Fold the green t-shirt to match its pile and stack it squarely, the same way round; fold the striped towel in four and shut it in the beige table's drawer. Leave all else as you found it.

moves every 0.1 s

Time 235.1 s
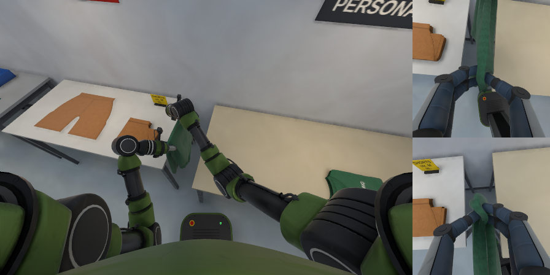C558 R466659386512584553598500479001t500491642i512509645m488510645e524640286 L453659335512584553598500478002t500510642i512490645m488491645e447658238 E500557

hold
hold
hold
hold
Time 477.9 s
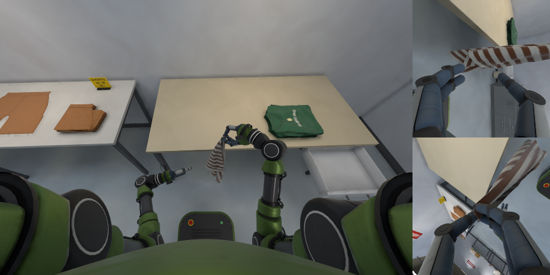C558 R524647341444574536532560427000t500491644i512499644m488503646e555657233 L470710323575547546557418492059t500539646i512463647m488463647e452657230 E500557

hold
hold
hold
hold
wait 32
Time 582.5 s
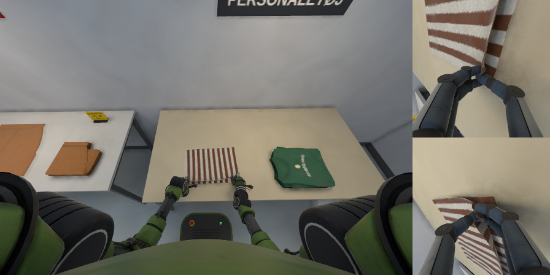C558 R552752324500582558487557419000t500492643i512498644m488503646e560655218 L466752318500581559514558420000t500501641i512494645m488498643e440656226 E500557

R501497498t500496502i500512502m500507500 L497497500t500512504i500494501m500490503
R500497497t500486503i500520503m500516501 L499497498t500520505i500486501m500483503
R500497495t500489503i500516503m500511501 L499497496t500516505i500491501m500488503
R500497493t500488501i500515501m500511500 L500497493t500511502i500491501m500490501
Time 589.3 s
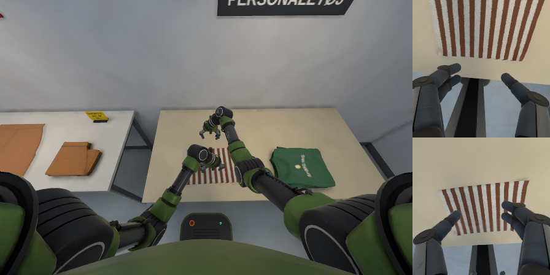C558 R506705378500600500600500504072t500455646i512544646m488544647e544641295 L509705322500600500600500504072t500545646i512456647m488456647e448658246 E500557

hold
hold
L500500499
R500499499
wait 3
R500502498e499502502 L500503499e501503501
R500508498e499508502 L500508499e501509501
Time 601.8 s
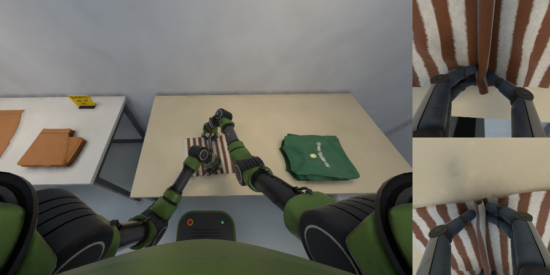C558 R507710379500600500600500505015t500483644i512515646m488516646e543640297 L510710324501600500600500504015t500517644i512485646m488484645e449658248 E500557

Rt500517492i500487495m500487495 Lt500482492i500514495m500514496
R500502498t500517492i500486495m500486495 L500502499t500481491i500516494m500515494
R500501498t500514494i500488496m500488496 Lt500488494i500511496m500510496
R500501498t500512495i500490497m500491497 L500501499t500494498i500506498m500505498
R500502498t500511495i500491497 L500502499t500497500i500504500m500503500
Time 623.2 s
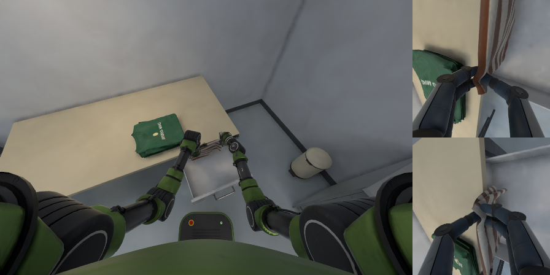C558 R527720382481586546533550420000t500493642i512506644m488506644e554656259 L476720362480586546533551420000t500506641i512494644m488493644e454654268 E500557

R498509505 L498510504
R499508503 L498508504
R499504502 L499505502
hold
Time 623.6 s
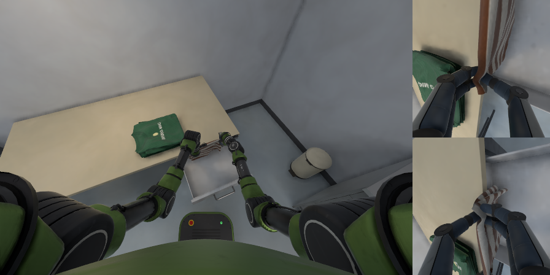C558 R526722384480587546533550420000t500493642i512506644m488506644e553656262 L476722363480586546533550420000t500506641i512494644m488493644e455653270 E500557

hold
hold
hold
hold
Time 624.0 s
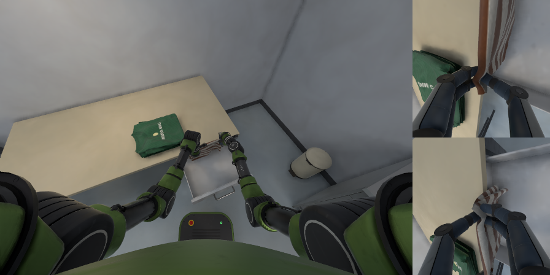C558 R526722384481587546533550420000t500493642i512506644m488506644e553656262 L476722363480586546533550420000t500506641i512494644m488493644e455653270 E500557

hold
hold
hold
hold
R501502497 L500501497
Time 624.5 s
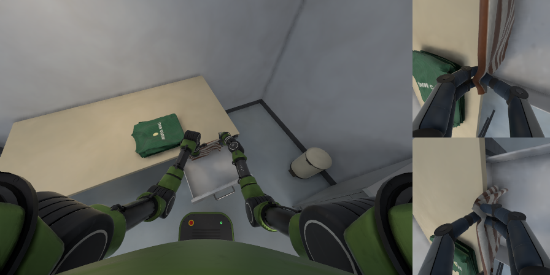C558 R526723384481587546533550420000t500493642i512506644m488506644e553656262 L476722363480586546533550420000t500506641i512494644m488493644e455653270 E500557

R502505496499500499500 L501503494500501499500
R503509494 L503505491
R502509493 L504506490
R503509492 L504506489500500500500
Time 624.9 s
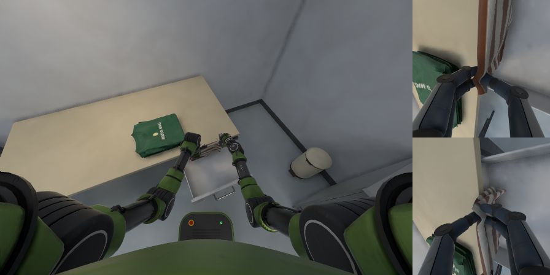C558 R527725382481587545534549420000t500493642i512506644m488506644e553656262 L477724361481587546533550420000t500506641i512494644m488493644e455654268 E500557

R503509490 L504507488
R504508489 L505507486
R505508487 L505507485
R506507485 L505506484
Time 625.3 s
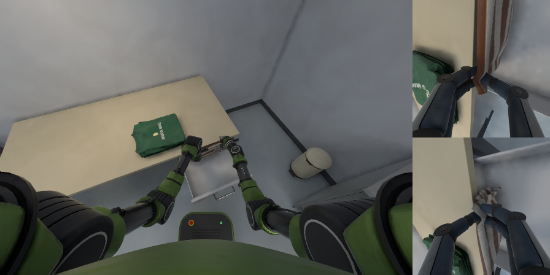C558 R528728379481587545534549420000t500493642i512506644m488506644e554656260 L479727357480587546533550420000t500506641i512494644m488493644e454654266 E500557

R506506483 L505506484
R507505482 L506507483
R507506482 L506508483
R507507481 L506509483
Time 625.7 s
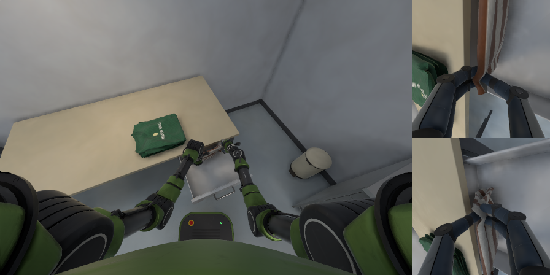C558 R531731373481587545534549420000t500493642i512506644m488506644e555657255 L481729352480587546533550420000t500506641i512494644m488493644e454655262 E500557

R507508482 L506511483
R506510482 L506512483
R506511483 L506513484
R506513483 L505514484
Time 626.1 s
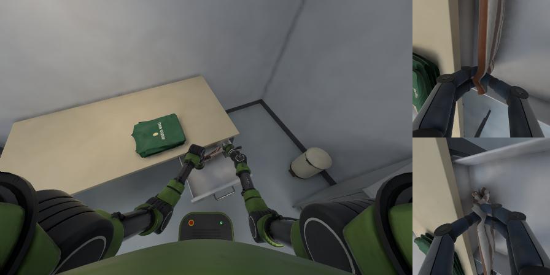C558 R533734367481587545534549420000t500493642i512506644m488506644e555658250 L483733347480587546533550420000t500506641i512494644m488493644e453656259 E500557

R506514483 L506515483
R506514484 L506515484
R506515483 L506515484
R506515484 L505516485
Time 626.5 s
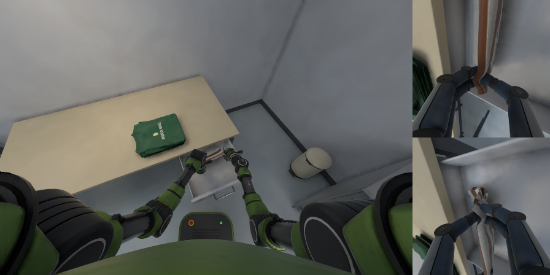C558 R535739362481587545534549420000t500493642i512506644m488506644e555658247 L485739342480587546533550420000t500506641i512494644m488493644e453657256 E500557

R506516484 L505516484
R506516485 L505516485
R506516485 L505516485
R506516485 L505516485
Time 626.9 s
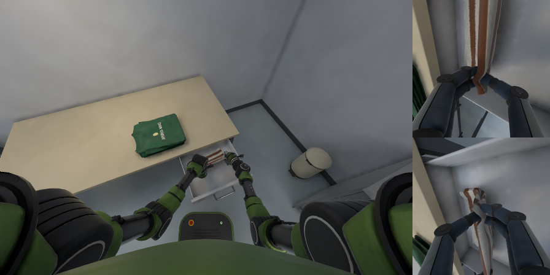C558 R537745358481587545534549420000t500493642i512506644m488506644e556658246 L487744337480587546533550420000t500506641i512494644m488493644e452657255 E500557

R505515485 L505516485
R505515485 L505515486
R505515486 L505515486
R505515486 L504515486
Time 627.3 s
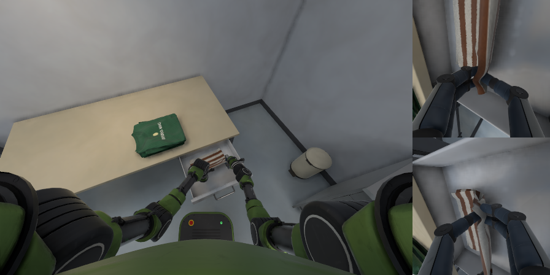C558 R539750353481587545534549420000t500493642i512506644m488506644e556658245 L489750333480587546533550420000t500506641i512494644m488493644e453657254 E500557

R505514487 L504515487
R505513487 L504514487
R505513487 L504513487
R505512487 L504513488
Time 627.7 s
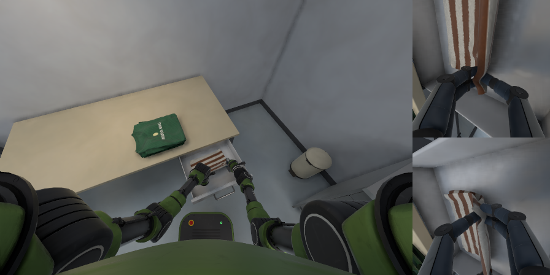C558 R540755349481587545534549420000t500493642i512506644m488506644e556658244 L490754328480587546533550420000t500506641i512494644m488493644e453657253 E500557

R504512488 L504512488
R504511489 L503512489
R504511489 L503511489
R503510490 L503510490
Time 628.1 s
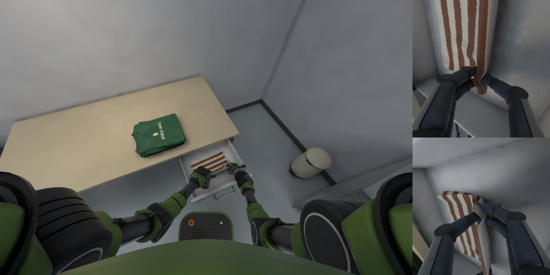C558 R542759345481587545534549420000t500493642i512506644m488506644e556658244 L491759325480587546533550420000t500506641i512494644m488493644e453657253 E500557

R503509490 L503509490
R503508491 L503508491
R503507492 L503507492
hold
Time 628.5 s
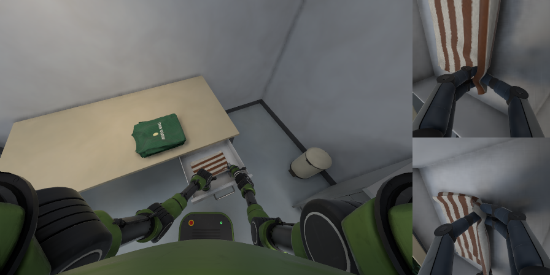C558 R543761343481587545534549420000t500493642i512506644m488506644e556658245 L492761322480587546533550420000t500506641i512494644m488493644e454657253 E500557

R501502497
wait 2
L499500499
hold
Rt500519489i500485493m500486493 Lt500482490i500515493m500514493
R500499499501501501500t500508497i500495498m500495498 Lt500493497i500505498m500505498
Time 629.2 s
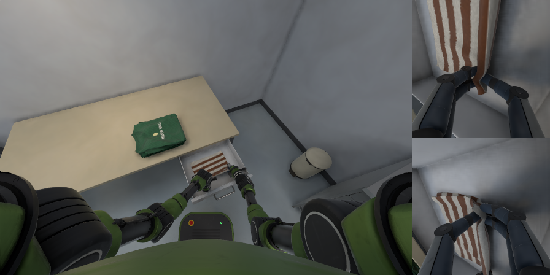C558 R543762342481587545534549420000t500493642i512506644m488506644e556658245 L492762322481587546533550420000t500507641i512494644m488493644e454657253 E500557

R500499498t500492502i500509502m500509502 L500499498t500509503i500491502m500492502
Rt500486504i500513503m500513503 Lt500514504i500486503m500487503
R500499498500500500500t500484503i500515502m500516502 L501499498t500517504i500484502m500485502
Rt500488502 L501499498499500500500
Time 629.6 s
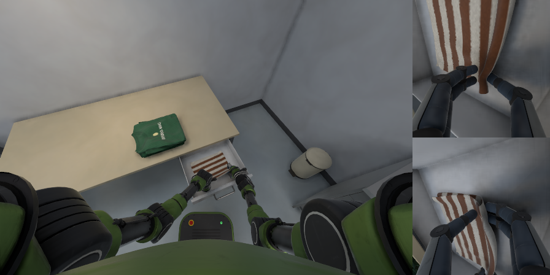C558 R543762342481587546533550420018t500482645i512517646m488517646e556658244 L492762322480587546533550420018t500518645i512483646m488483646e454657253 E500557

R500499498499500499500t500493500i500507500m500508500 Lt500507500i500493500m500493500
Rt500496500i500504500 Li500496500m500496500
R500499498498500499500t500495500i500505500m500505500 L500499499499500499500t500504500i500495500m500495500
L500499498498500499500
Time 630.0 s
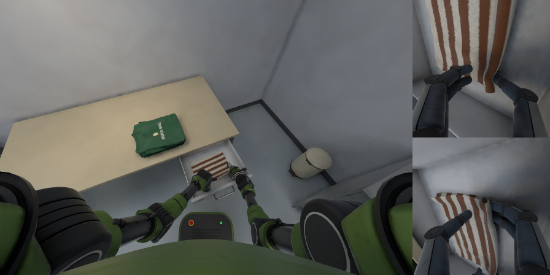C558 R543762342482587545533549419033t500474645i512525647m488525646e556658244 L493762321481587545533549419033t500526645i512476646m488475646e454657253 E500557

R500499498498500499500t500495500i500505500m500505500 Lt500505500i500495500m500495500
R500499499498500499500 L500499499498500499500
R500498499498500499500t500495500i500505500m500505500 L500499500498500499500t500505500i500495500m500495500
R500499499498500499500 L500499500498500499500
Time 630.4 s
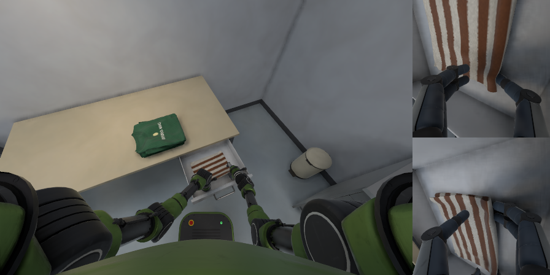C558 R543761341482589543534546418043t500469645i512529647m488530646e556658243 L493762321482589543533547418043t500531645i512471646m488471646e454657254 E500557

R500499499498500499500t500495500i500505500m500505500 L499499499497500499500t500505500i500495500m500495500
R500499500497500499500 L499499499
R500498500497500499500t500495500i500505500m500505500 L499499499497500499500t500505500i500495500m500495500
R500498500497500499500 L500499500497500499500
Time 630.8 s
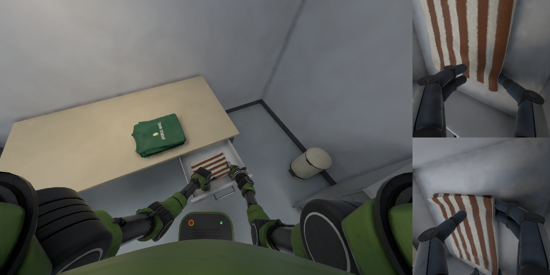C558 R543761341483590540534543417053t500464645i512534647m488534646e556658243 L493761321483590540534544417052t500535645i512466646m488466646e454657254 E500557

R500499499497500499500 L500499500497500498500t500503500
R499499499497500499500 L500499500497500498500
R499499500497500499500 L499499499497500499500
hold
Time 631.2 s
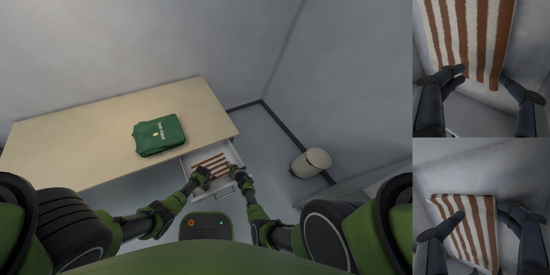C558 R543761341484592537535540415057t500462645i512536647m488537646e556658243 L493761321484592537534540415057t500538645i512464646m488464646e455657255 E500557

hold
hold
R500499499
hold
hold
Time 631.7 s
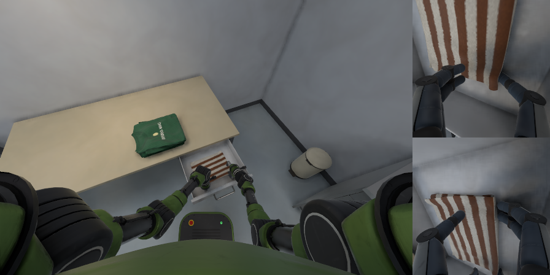C558 R543761341485592536535539415057t500462645i512537647m488537646e556658243 L493761321484592536534539415057t500538645i512464646m488463646e455656256 E500557

R499495499 L500495499
R499490499 L500491499
R499484499 L500488499
R499481499 L499486498
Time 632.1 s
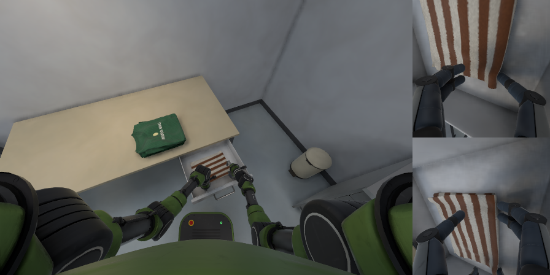C558 R543758341485592536535539415057t500462645i512537647m488537646e556658241 L493759321484592536534539415057t500538645i512464646m488463646e454657254 E500557

R500479500 L499484499
R500478499 L500483499
R500476500 L500482499
R500475500 L500481498
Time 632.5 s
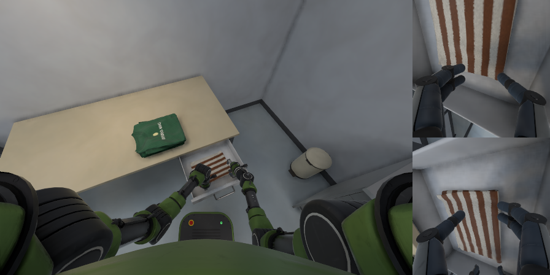C558 R543751341485592536535539415057t500462645i512537647m488537646e556658236 L493753321484592536534539415057t500538645i512464646m488463646e452657252 E500557

R500473501 L500480498
R501472501 L500478499
R502471501 L500477499
R503470502 L501476499
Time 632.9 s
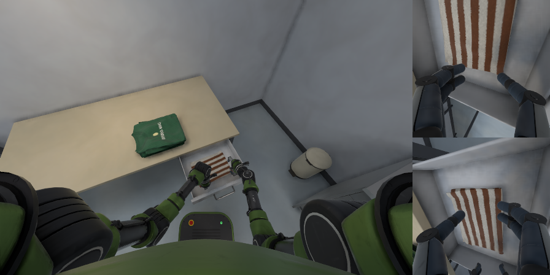C558 R544742342485592536535539415057t500462645i512537647m488537646e555657231 L493746321484592536534539415057t500538645i512464646m488463646e450658249 E500557

R505470503 L502476499
R506470504 L502475498t500499500i500501500m500501500
R509470506 L503475497
R511471507 L504475495i500500501m500500501
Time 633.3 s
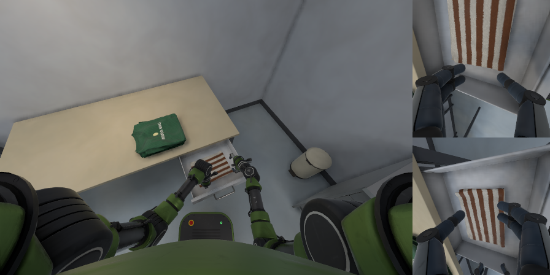C558 R546732344485592536535539415057t500462645i512537647m488537646e555657228 L494738320484592536534539415056t500537645i512464646m488464646e449658247 E500557

R513473508 L506476494t500496500i500503500m500503500
R516474510 L508477492t500498500i500502500m500502500
R518475512501500500500 L510479490501500500500t500494499i500505499m500505499
R521476513 L512481487503500501500t500498500i500502500m500502500
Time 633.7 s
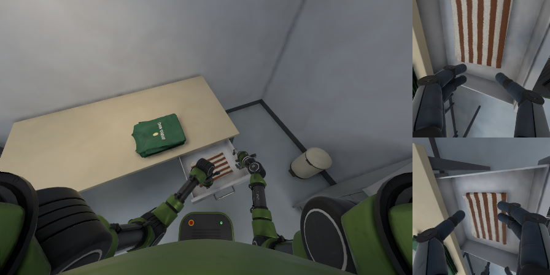C558 R551723347485592537535540415057t500462645i512537647m488537646e554657229 L497730318484592536534540415049t500533645i512467646m488467646e448658245 E500557

R523478514502500500500 L514483485504500502500t500495500i500504500m500504500
R524479515 L516485483505500502500t500500501i500501500m500501500
R525481516502500501500 L518487482506500502500t500496500i500503500m500503500
R527482517 L519489480507500502500t500499500i500501500m500501500
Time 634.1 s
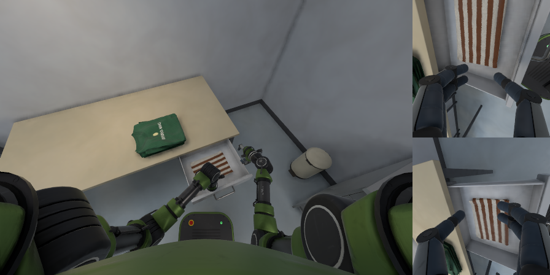C558 R559717353484591538535542416057t500462645i512537647m488537646e554657233 L502725313482589542533546418044t500531645i512469646m488469646e446658243 E500557

R528483517502501501500 L520491479508500503500t500496499i500503500m500503500
R528485517502501500500 L520493479509500503500t500499500i500500501m500500501
R527486517503501500500 L521495479509500503500t500497500i500502500m500502500
R528487517503500500500 L521497480510500503500t500501500i500501500m500501500
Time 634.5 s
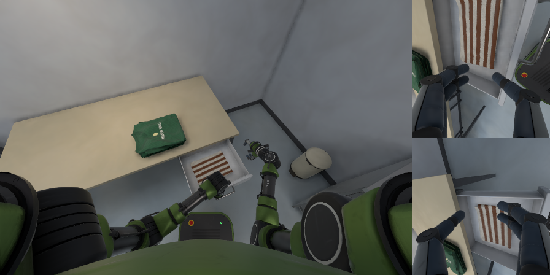C558 R568712359484590541534544417057t500462645i512537647m488537646e555658240 L509723306479584551531555423040t500528645i512471647m488471647e445658242 E500557

R527487517503500501500 L521498480509500503500t500497499i500504499m500504499
R527488517 L521500482509501503500t500501500i500501500m500501500
R526489517502500501500 L520501482509501503500t500496500i500503500m500503500
R526489517 L519503483509501503500t500501501i500499500m500499500
